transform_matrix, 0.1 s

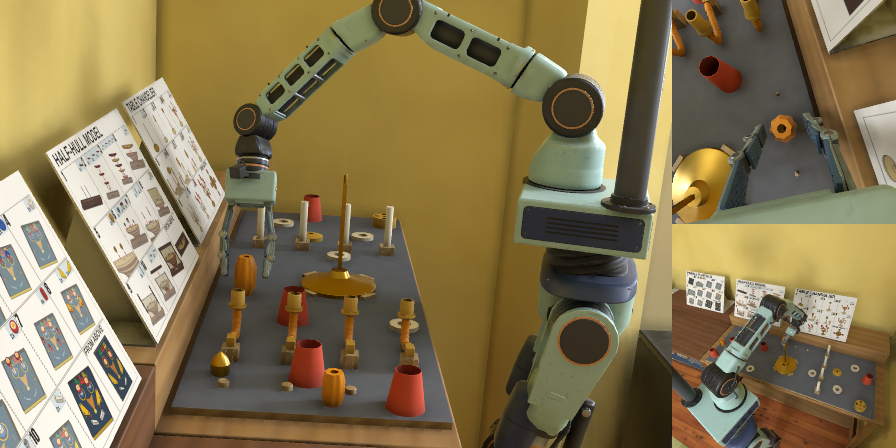R 594 129 867, -11 39 -91, 96 27 0, 65. Base. Camera 8 1759 1418, 24 -94 -26, -96 -26 6
matrix: -0.244 0.964 -0.110 0.594 0.882 0.268 0.389 0.129 0.404 -0.002 -0.915 0.867; gripper: 0.065
base: 0.000 0.000 0.000

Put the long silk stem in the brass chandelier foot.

matrix: -0.244 0.964 -0.109 0.594 0.882 0.268 0.388 0.129 0.403 -0.001 -0.915 0.867; gripper: 0.032
